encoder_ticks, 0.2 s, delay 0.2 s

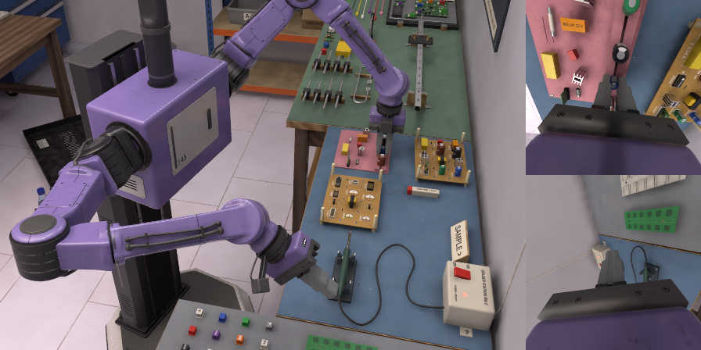R joints 115 70 68 118 52 54 119, 594 -246 953, 74 21 -64, -62 -17 -77, 0. L joints 149 25 -10 102 -9 -52 -66, 480 409 835, 0 0 -100, 96 27 0, 14. Torso joints 638. Base. Camera 835 -920 1748, -39 70 -60, 87 49 -1
3358,2847,2821,3390,2637,2668,3407,0,3748,2334,1935,3206,1945,1457,1295,14,638,0,0,2048

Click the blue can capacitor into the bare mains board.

3358,2848,2821,3391,2637,2668,3407,0,3783,2323,1935,3209,1964,1417,1308,0,638,0,0,2048
